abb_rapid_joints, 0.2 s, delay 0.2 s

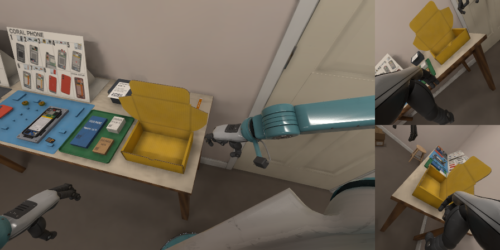R joints 58 81 -84 141 37 -46 40, 335 -240 109, 0 -3 -100, 82 58 -2, 40, tips 15 9 115, 15 84 116, 6 43 74. L joints -8 60 -11 140 43 -60 13, 331 239 99, 1 0 -100, -82 57 0, 75, tips 15 -2 124, 21 -92 126, 4 -91 125. Torso joints 339. Base. Head -23 52. Camera 126 -29 587, 57 -24 -78, -39 -92 0
T_ROB_R: MoveAbsJ [57.7,80.6,-84.3,140.6,36.7,-45.7,40.3], vmax, fine, tool0;
T_ROB_R: g_MoveTo 39.6;
T_ROB_R: Set_thumb [15.3,9.2,115.4];
T_ROB_R: Set_index [15.0,84.4,116.4];
T_ROB_R: Set_middle [6.0,43.2,73.8];
T_ROB_L: MoveAbsJ [-8.0,60.1,-11.0,140.0,43.5,-60.4,13.5], vmax, fine, tool0;
T_ROB_L: g_MoveTo 74.6;
T_ROB_L: Set_thumb [15.1,-1.7,124.3];
T_ROB_L: Set_index [21.3,-91.6,125.6];
T_ROB_L: Set_middle [3.9,-91.0,124.8];
Set_torso [339.3];
Set_base [0.0,0.0,0.0];
Set_head [-22.9,51.6];

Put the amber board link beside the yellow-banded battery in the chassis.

T_ROB_R: MoveAbsJ [57.8,80.3,-84.3,140.5,36.8,-45.9,40.3], vmax, fine, tool0;
T_ROB_R: g_MoveTo 39.7;
T_ROB_R: Set_thumb [15.5,9.3,115.3];
T_ROB_R: Set_index [15.2,84.8,116.4];
T_ROB_R: Set_middle [6.1,43.6,73.6];
T_ROB_L: MoveAbsJ [-7.9,60.2,-11.0,139.7,43.7,-60.3,13.3], vmax, fine, tool0;
T_ROB_L: g_MoveTo 74.8;
T_ROB_L: Set_thumb [15.2,-1.6,124.4];
T_ROB_L: Set_index [21.3,-91.4,125.6];
T_ROB_L: Set_middle [3.9,-91.2,124.8];
Set_base [-2.3,-109.1,5.9];
